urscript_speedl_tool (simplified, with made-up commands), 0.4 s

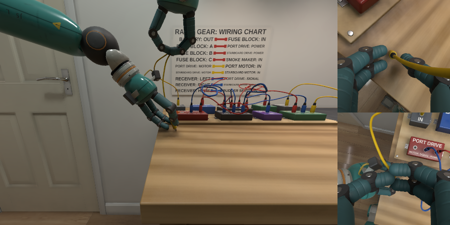R 5 -85 328, -14 91 39, 96 3 27, 0, tips 0 -8 129, 12 3 130, -12 3 130. L 4 93 301, 64 76 15, 57 -34 -75, 17, tips 0 18 146, 12 -17 146, -12 -16 146. Base. Head 0 13. Camera 124, 0 22 98, 100 0 0

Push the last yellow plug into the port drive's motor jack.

right: speedl(in_tool([0.000, 0.000, 0.000, 0.00, 0.00, 0.00]), a=5)
right: rq_move(255)
right: set_thumb([0.000, 0.000, 0.000])
right: set_index([0.000, 0.000, 0.000])
right: set_middle([0.000, 0.000, 0.000])
left: speedl(in_tool([0.000, 0.000, 0.000, 0.00, 0.00, 0.00]), a=5)
left: rq_move(249)
left: set_thumb([0.000, -0.019, 0.000])
left: set_index([0.000, 0.017, 0.000])
left: set_middle([0.000, 0.017, 0.000])
set_base([0.000, 0.000, 0.000])
set_head([0.00, 0.00])
